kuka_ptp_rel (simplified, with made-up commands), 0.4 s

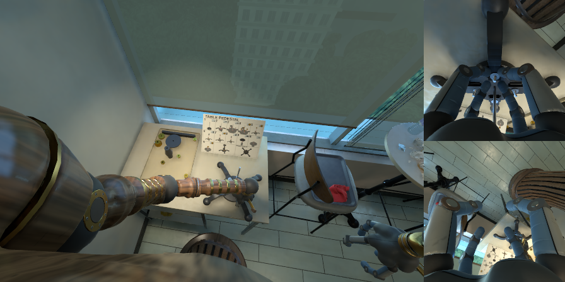R joints 107 89 -128 135 60 -65 -55, 304 -500 1283, 0 0 -100, 0 100 0, 80, tips 0 -50 179, 50 0 179, 0 50 179, -50 0 179. L joints 22 22 -93 69 15 -71 64, 470 -39 924, 12 9 -99, -99 5 -11, 29, tips 0 24 178, 24 0 178, 0 -25 179, -25 0 178. Torso joints 821. Base. Camera 101 17 2052, 52 17 -84, 31 -95 0

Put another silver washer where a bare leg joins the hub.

R: GRIP(79.4)
L: PTP_REL {A1 1.71, A2 0.34, A3 -1.73, A4 2.63, A5 0.14, A6 -1.86, A7 0.58}
L: GRIP(37.8)
L: SET_thumb({thumb_x 0.0, thumb_y 1.0, thumb_z 0.3})
